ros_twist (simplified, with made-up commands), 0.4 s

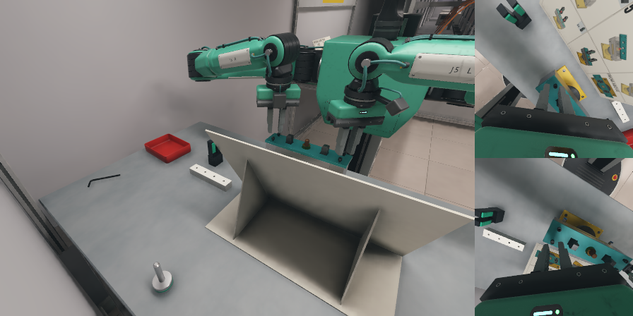R 450 -161 180, -1 0 -100, -59 81 0, 19. L 451 37 176, 0 -1 -100, 68 -73 0, 19. Base. Camera 992 120 474, -66 -51 -55, -60 80 -2

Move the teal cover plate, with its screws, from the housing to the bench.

right_twist: {linear: {x: -0.010, y: 0.062, z: 0.038}, angular: {x: 0.00, y: -0.02, z: -1.69}}
right_gripper: {position: 0.059}
left_twist: {linear: {x: -0.010, y: 0.058, z: 0.022}, angular: {x: 0.02, y: -0.02, z: -1.52}}
left_gripper: {position: 0.036}
cmd_vel: {linear: {x: 0.000, y: 0.000}, angular: {z: 0.000}}
